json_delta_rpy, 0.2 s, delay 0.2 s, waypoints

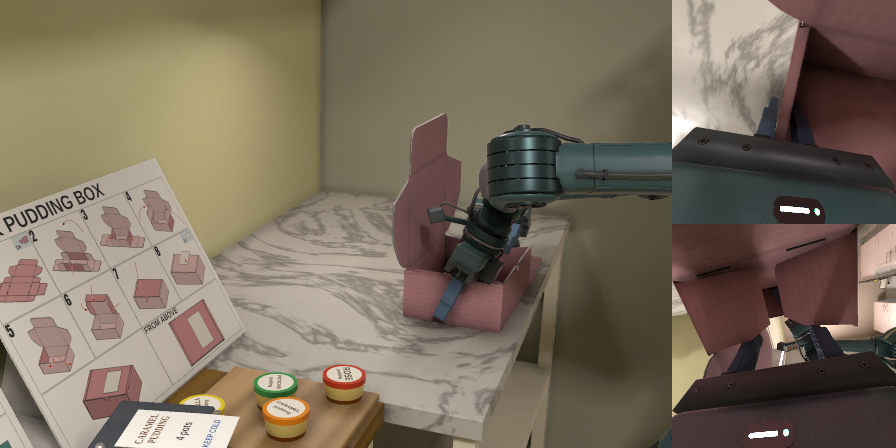R 452 -93 81, 4 97 -24, -100 4 0, 65. L 477 102 24, 39 12 -91, -5 -99 -15, 18. Base. Camera 190 1359 549, 34 -90 -29, -93 -36 1

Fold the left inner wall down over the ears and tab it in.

{"right": {"position": {"x": 2.8, "y": -0.7, "z": -11.2}, "rotation": {"roll": -1.0, "pitch": -0.4, "yaw": 0.1}}, "left": {"position": {"x": 1.3, "y": 1.2, "z": -17.2}, "rotation": {"roll": 2.4, "pitch": -0.9, "yaw": 0.0}, "grip": 0.12}, "base": {"forward": 0.0, "left": -0.2, "turn_left": 0.0}}
